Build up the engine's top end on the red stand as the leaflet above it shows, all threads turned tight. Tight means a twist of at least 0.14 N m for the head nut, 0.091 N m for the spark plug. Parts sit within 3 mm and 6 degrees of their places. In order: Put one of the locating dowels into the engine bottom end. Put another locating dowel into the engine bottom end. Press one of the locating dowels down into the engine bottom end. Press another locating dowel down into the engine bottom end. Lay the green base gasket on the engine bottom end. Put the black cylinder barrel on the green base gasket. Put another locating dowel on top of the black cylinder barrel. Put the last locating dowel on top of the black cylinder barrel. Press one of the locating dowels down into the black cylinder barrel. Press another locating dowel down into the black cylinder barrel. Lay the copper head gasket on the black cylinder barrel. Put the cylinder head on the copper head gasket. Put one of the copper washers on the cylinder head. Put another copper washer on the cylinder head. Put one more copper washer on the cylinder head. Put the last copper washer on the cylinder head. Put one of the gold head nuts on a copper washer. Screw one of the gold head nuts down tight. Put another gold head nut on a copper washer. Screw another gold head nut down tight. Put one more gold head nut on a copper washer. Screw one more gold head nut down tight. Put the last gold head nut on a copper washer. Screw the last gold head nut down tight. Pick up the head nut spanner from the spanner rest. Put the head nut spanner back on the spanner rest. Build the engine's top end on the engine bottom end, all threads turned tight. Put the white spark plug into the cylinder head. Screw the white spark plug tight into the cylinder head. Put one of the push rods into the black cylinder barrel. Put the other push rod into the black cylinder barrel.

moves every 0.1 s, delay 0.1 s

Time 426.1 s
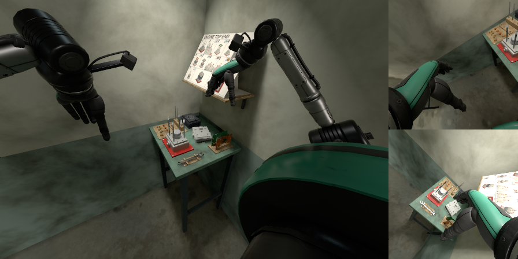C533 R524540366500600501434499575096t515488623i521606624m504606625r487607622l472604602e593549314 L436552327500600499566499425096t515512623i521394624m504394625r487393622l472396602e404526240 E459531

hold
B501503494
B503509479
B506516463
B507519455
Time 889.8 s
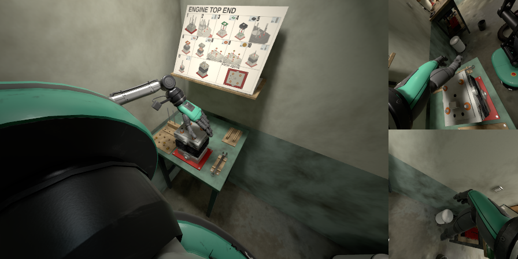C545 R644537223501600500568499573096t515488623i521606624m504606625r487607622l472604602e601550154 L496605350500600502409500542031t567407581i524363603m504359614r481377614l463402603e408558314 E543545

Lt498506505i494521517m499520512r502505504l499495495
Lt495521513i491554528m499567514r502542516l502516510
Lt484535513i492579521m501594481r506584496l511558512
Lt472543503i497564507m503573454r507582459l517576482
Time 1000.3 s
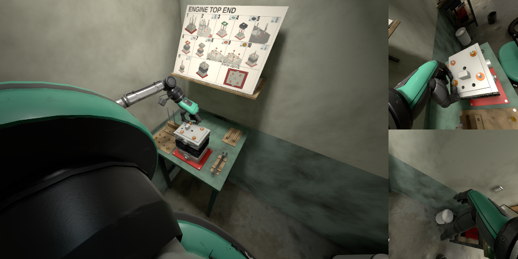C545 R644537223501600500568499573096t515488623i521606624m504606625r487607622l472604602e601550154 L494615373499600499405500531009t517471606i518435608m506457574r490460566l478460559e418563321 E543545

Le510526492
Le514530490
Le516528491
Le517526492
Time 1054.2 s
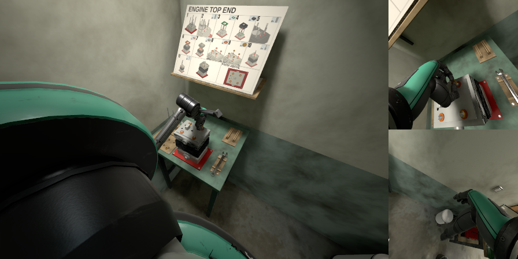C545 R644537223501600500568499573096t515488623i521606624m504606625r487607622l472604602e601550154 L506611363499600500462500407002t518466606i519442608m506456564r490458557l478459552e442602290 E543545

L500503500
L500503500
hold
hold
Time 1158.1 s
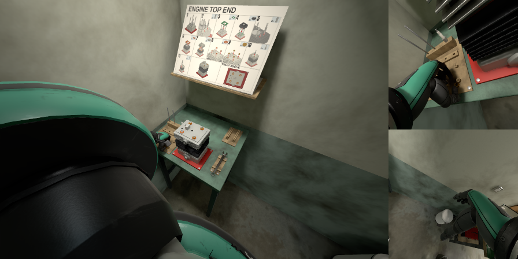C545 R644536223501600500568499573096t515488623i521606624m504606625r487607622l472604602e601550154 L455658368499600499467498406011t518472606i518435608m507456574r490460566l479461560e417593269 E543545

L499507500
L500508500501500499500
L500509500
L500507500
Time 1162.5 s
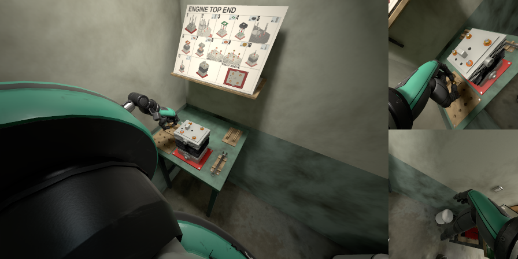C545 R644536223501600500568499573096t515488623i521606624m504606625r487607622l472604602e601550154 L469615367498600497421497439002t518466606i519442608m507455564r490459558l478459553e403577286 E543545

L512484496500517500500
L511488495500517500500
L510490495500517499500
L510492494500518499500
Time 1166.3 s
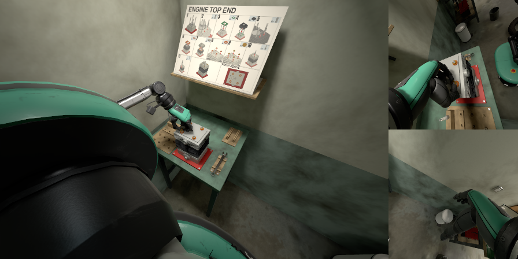C545 R644537223501600500568499573096t515488623i521606624m504606625r487607622l472604602e601550154 L484613358494600500403494522002t518466606i518442607m507455564r490458557l478458552e406567307 E543545

L500502500
L500502500
hold
Li501506497
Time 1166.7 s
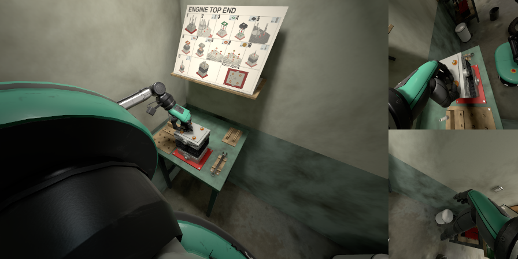C545 R644537223501600500568499573096t515488623i521606624m504606625r487607622l472604602e601550154 L484614358495600501403495522002t518466607i518443607m507455563r490457556l478458551e407567307 E543545

L500502500500502501500
L500502500500511501500
L500502500500522500500e506486518
L500502499499534500500
L501501499499544500500
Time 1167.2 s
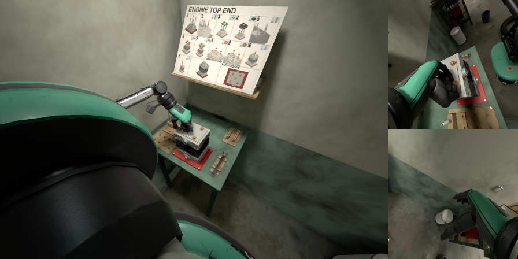C545 R644537223501600500568499573096t515488623i521606624m504606625r487607622l472604602e601550154 L484614358494600502407494537002t518466607i519443607m507455563r490457556l478458551e408565310 E543545

L500501499500549500500e526493530
L500501499500550500500
L500501498500551500500
L500501498500552500500e529501521
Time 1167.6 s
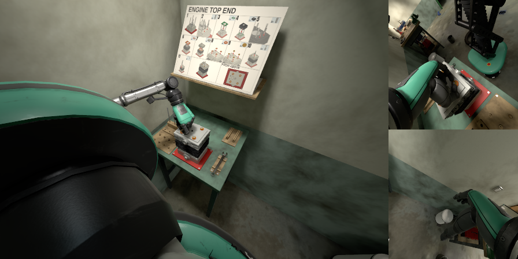C545 R644537223501600500568499573096t515488623i521606624m504606625r487607622l472604602e601550154 L484614358497600504448495585002t518466607i518443607m507455563r490457556l478458551e417561322 E543545

L500500499500545500500e521490519
L499500500500534501500e514488514
L499500500500520501500
Li501505497
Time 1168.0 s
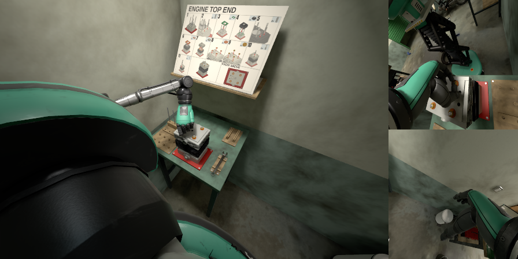C545 R644536223501600500568499573096t515488623i521606624m504606625r487607622l472604602e601550154 L484614357500600505507495600002t518466607i518443607m507455563r490457556l478458551e426559329 E543545

Lt500498499i500502499
Lt500501500i500499500
hold
Lt500502500i500498500
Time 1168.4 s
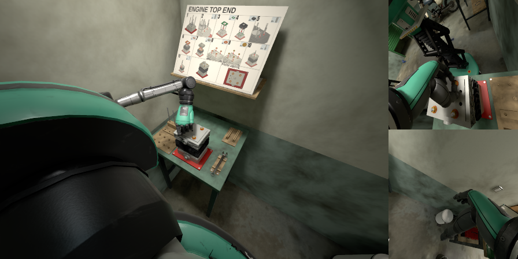C545 R644536223501600500568499573096t515488623i521606624m504606625r487607622l472604602e601550154 L484614357499600505514495599003t518467607i518442607m507455563r490457556l478458551e427559329 E543545

Lt500503501i500498500
Lt500505500i499496500
Lt500503500i499496500m500501503r500501502l500501501
Lt500501499m500500506r500500504l501503503
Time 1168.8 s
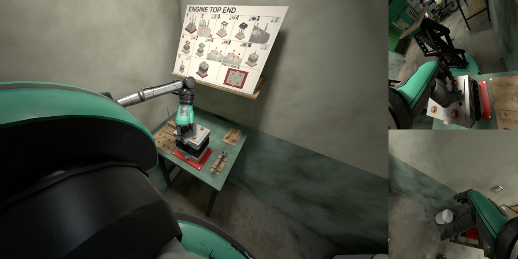C545 R644537223501600500568499573096t515488623i521606624m504606625r487607622l472604602e601550154 L484614357499600505514495599009t518471607i518438608m507455563r490457556l478458551e427559329 E543545

Li500498500m500500506r500502505l500501504
Lm499500506r500501503l501501503
Lt499499500m499501505r500503504
Ll500499503
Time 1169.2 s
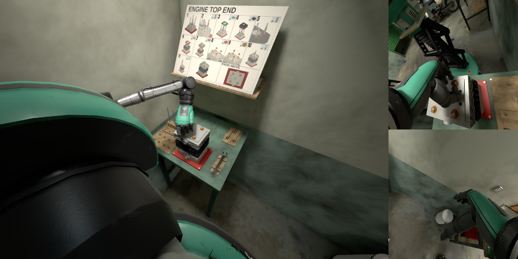C545 R644537223501600500568499573096t515488623i521606624m504606625r487607622l472604602e601550154 L484614357499600505514495599010t518471606i518436608m506456571r490459561l478461555e427559329 E543545

Lm500500502r500501503l500500503
Ll500500503
Lr500499501
Lr500499501l501500501
hold
Lr500500501e499493502
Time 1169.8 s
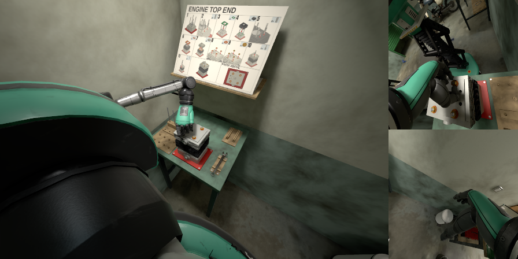C545 R644537223501600500568499573096t515488623i521606624m504606625r487607622l472604602e601550154 L484614357499600505514495599010t517471606i518435608m506456574r490460565l478461559e427559329 E543545

Le498485504
Le497481505
Le499483505
L500500500e499485504
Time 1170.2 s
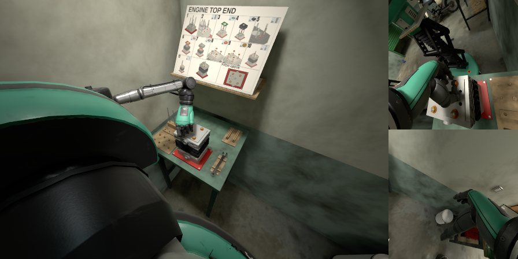C545 R644537223501600500568499573096t515488623i521606624m504606625r487607622l472604602e601550154 L484614357499600505514495599010t517471606i518435608m506456574r490460566l479461559e426555331 E543545

Le500485504
Le501487504
Le499488502
Le501488503
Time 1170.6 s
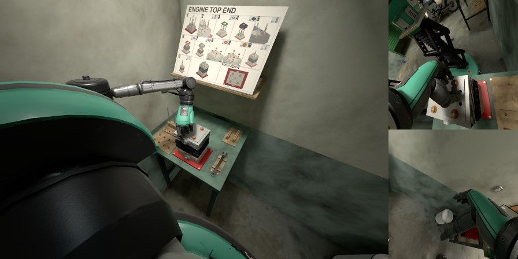C545 R644537223501600500568499573096t515488623i521606624m504606625r487607622l472604602e601550154 L484614357499600505514495599010t517471606i518435608m506456574r490460566l479461559e426549332 E543545

hold
Le500493501
hold
hold
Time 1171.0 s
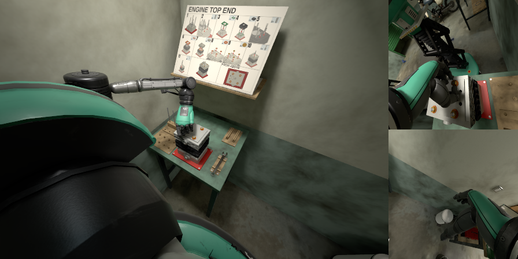C545 R644537223501600500568499573096t515488623i521606624m504606625r487607622l472604602e601550154 L484614357499600505514495599010t517471606i518435608m506456574r490460566l479461559e427545333 E543545

hold
L499499501497490499500
L499499502494478499500
L498500501495463499500
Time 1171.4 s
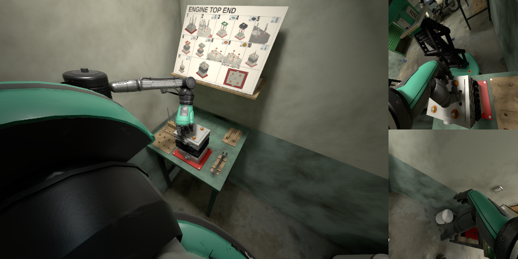C545 R644537223501600500568499573096t515488623i521606624m504606625r487607622l472604602e601550154 L484614357500600503509497600010t517471606i518435608m506456574r490460566l479461559e426545333 E543545

L499500501498453499500
L499499500500447500500
L500499500500448499500
L499499500500456499500
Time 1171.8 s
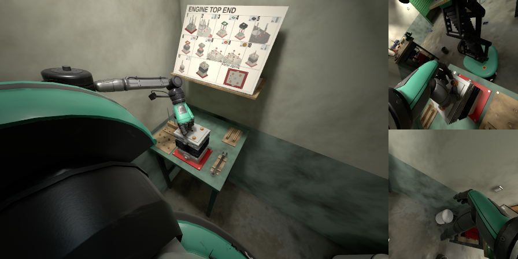C545 R644537223501600500568499573096t515488623i521606624m504606625r487607622l472604602e601550154 L484614357499600499451500587010t517471606i518435608m506456574r490460566l479461559e417541328 E543545

L499499500500468499500t500497500i500503500
L500499500500482500500t500495500i500505500
hold
Li500505500
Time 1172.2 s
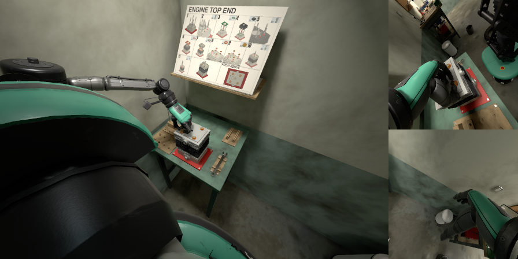C545 R644537223501600500568499573096t515488623i521606624m504606625r487607622l472604602e601550154 L484614357500600499416500555006t517468606i518438608m506456574r490460566l479461559e409535322 E543545

Li500505500
Lt500504500i501505500
L500500500t500501499i500502499
Lt501498498i501503497m500500498r500499498l500500498
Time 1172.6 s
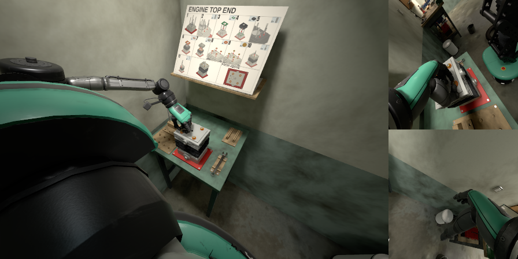C545 R644537223501600500568499573096t515488623i521606624m504606625r487607622l472604602e601550154 L484614357500600499416500554003t517467607i518442609m506456574r490460566l479461559e409535321 E543545

L499500501500502500500t501494497i501505496m500500497r500500497
L499500500500511500500m500500497r500500497l501500497
L500500500500524500500t500495498i501507497m500500497r500500497
L500500499500540500500m500500497r500500497l501500498
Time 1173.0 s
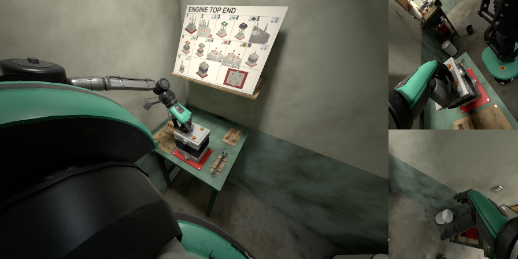C545 R644537223501600500568499573096t515488623i521606624m504606625r487607622l472604602e601550154 L484614357500600499419500559002t518466605i518442608m506456571r490460563l479461557e410535322 E543545

L500501499500552500500m500500497r500500497l500500498
L500501499500557500500m500500497r500500497l500500498e535520522
L500501500500557500500
L500501500500547500500m500500497r500499497l500499498
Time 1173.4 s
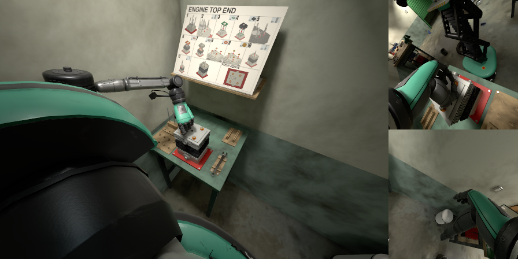C545 R644537223501600500568499573096t515488623i521606624m504606625r487607622l472604602e601550154 L483614357500600499472501596002t518466606i518442608m506456567r490460560l479460554e421543330 E543545

L500500500500535500500
L500500500500519501500
Lm500499498r499499499l500499499
L500501500500501500500
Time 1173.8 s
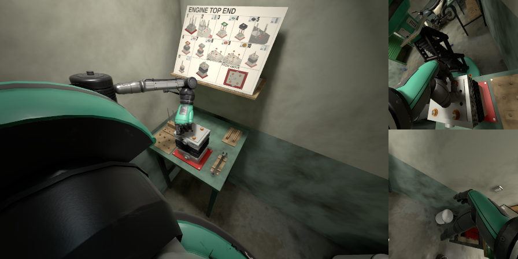C545 R644537223501600500568499573096t515488623i521606624m504606625r487607622l472604602e601550154 L483614357500600499524501597002t518466606i518442608m506456564r491459557l479459552e429547334 E543545

hold
Lr500499499
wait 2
Lt500498499i501504498
Lt500501500i500501500
Li500499500
Lt500502500i500498500
Lt500503500i500497500
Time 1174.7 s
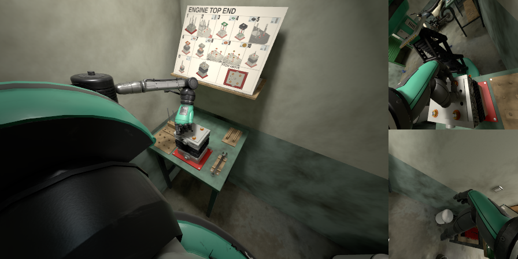C545 R644537223501600500568499573096t515488623i521606624m504606625r487607622l472604602e601550154 L483614357500600499525501597003t518467606i518442608m506455563r490458556l478459551e429547334 E543545

Lt500503500i500497500
Li499495500m500500501r500501501l500500501
L500499500m500501505r500501504
Lt500501501m500502507l500502505
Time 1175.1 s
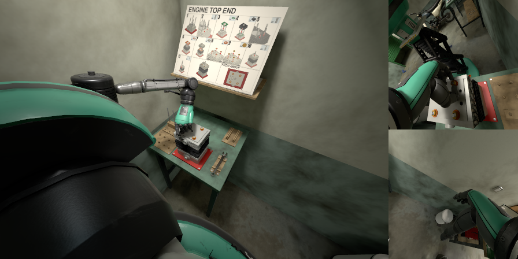C545 R644537223501600500568499573096t515488623i521606624m504606625r487607622l472604602e601550154 L483614357500600499524501597008t518470606i518437608m506455563r490458556l478459552e429547334 E543545

Lm500501507r500501507l500501503
L500500500500494500500m500500506l501503504
L500500500500484500500r500500504l501501503
L500500500500471500500r500500502l501500504
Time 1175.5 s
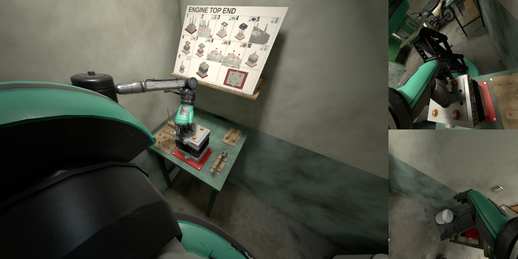C545 R644537223501600500568499573096t515488623i521606624m504606625r487607622l472604602e601550154 L483614357500600499522501598010t518471606i517435608m506457572r490460564l478461556e429547334 E543545

L500500500500459500500m500500501l500500502
L499500500500451500500r500500501l500500501
L499499501500447500500
L499499501500447499500
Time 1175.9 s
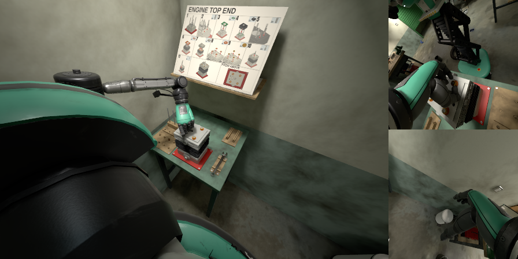C545 R644537223501600500568499573096t515488623i521606624m504606625r487607622l472604602e601550154 L484614357499600499470501595010t518471607i517435608m506457574r490460566l479461559e421544330 E543545

L499499500500447499500
L499499500500447499500e469474473
L499500500500447500500
L500500500500452499500
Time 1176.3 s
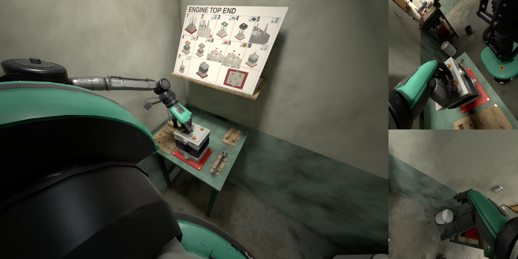C545 R644537223501600500568499573096t515488623i521606624m504606625r487607622l472604602e601550154 L484614357499600499413500550010t518471607i517435608m506457574r490460566l479461559e409534321 E543545

L500499500501462499500m500499501e484483480
L500500500500476499500t500495500i501506500
L500500501500489500500
Li501506500
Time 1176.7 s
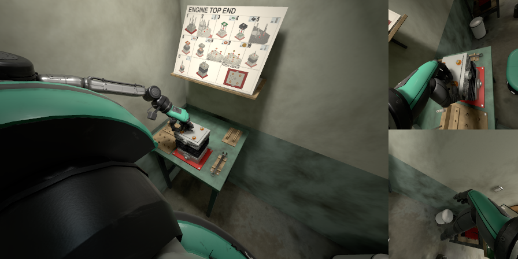C545 R644537223501600501568499573096t515488623i521606624m504606625r487607622l472604602e601550154 L484614358500600500400500497008t518470607i518436608m506456574r490460566l479461559e402528313 E543545

Li501506500
Lt500503499i500501499
Lt500501499i500502498m500500499r500500499
Lt500498498i501504497m500500497r500500497l500499498
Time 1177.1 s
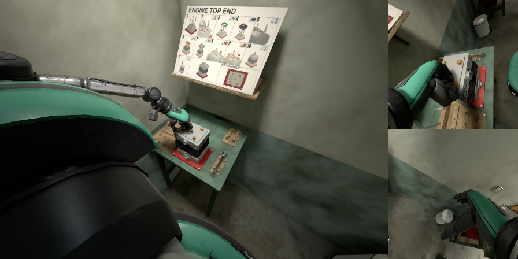C545 R644537223501600500568499573096t515488623i521606624m504606625r487607622l472604602e601550154 L484614357500600499400500494004t518467607i519441609m506456574r490460566l479461559e402527313 E543545

Lt500495498i501506497l501500497
Lt500498499i500503498m500500497r500500497l501500497
Lt500497499i501505498m500500497r500500497l501500498
L500500500500506500500t500496498i501506497m500500497r500500497l500500498
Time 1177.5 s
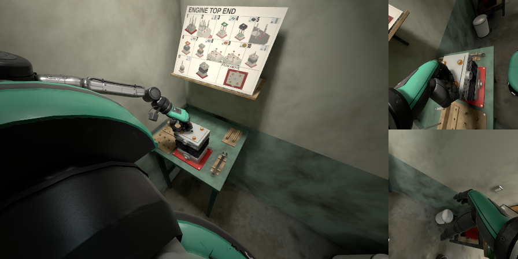C545 R644537223501600500568499573096t515488623i521606624m504606625r487607622l472604602e601550154 L484614357499600499400499495003t518467606i518442608m506456571r490460563l479461557e402527313 E543545

L500501500500516500500t500495498i501507497m500500497r500500497l500500498
L500501500500529500500i501508497m500500497r500500497l500499498
L500501500500541500500i501507497m500500497l500499498
L500501500500550500500m500500497r500499498l500499498
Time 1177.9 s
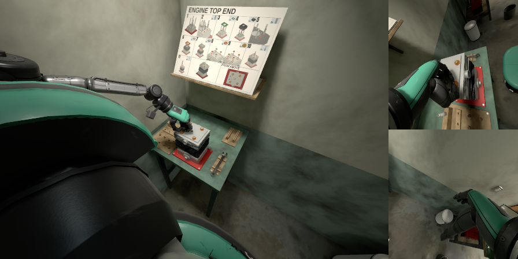C545 R644537223501600500568499573096t515488623i521606624m504606625r487607622l472604602e601550154 L484614357499600500401499516003t517467606i518442608m506456567r490460559l479460554e404530316 E543545

L500501500500553500500i501508496m500500497
L500501500500553500500t501495497m500499498l500499499
L500501500500553500500m500499498r499499499l500499499
L500501500500554500500
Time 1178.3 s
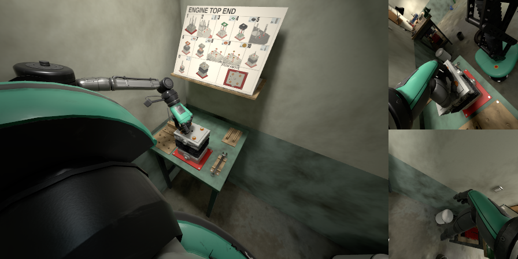C545 R644537223501600500568499573096t515488623i521606624m504606625r487607622l472604602e601550154 L484614357500600500435500576003t517467606i518442608m506456564r490459557l478459552e414538325 E543545

L500501500500554500500
L500501500500548501500r500499499
L500501500500537501500
L500501500500524501500
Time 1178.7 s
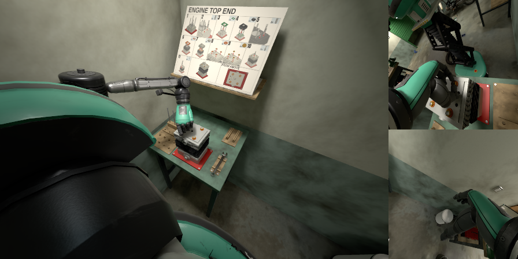C545 R644537223501600500568499573096t515488623i521606624m504606625r487607622l472604602e601550154 L483614357501600499502501600003t517467606i518442608m506455562r490458556l478458551e426545333 E543545

L500501500500512501500
hold
hold
hold
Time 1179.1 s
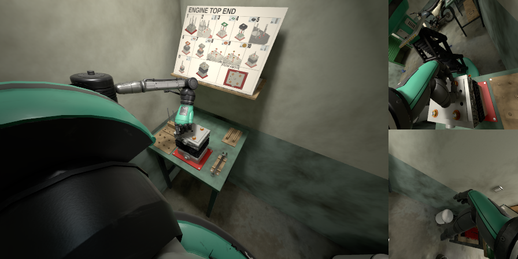C545 R644537223501600500568499573096t515488623i521606624m504606625r487607622l472604602e601550154 L483614357500600499524501597003t517467606i518442608m506455562r490458556l478458551e429547334 E543545

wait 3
Lt501497499i501504499
Lt500501500i500501500
Li500499500
Lt500502500i500498500
L501500501t500503500i500497500
Lt500503500i499497500
Li499496500
Li499496500m500501502r500501502l500501501
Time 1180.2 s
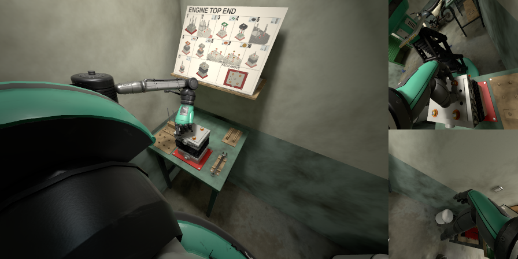C545 R644537223501600500568499573096t515488623i521606624m504606625r487607622l472604602e601550154 L484614357499600499524501597008t517470606i518439608m506455562r490458556l478458551e429547334 E543545

Lm500501507r500501504
Lm500502507l501502505
L500500500500495500500m500501507r500501506l501501504
L500500500500487500500m500500505
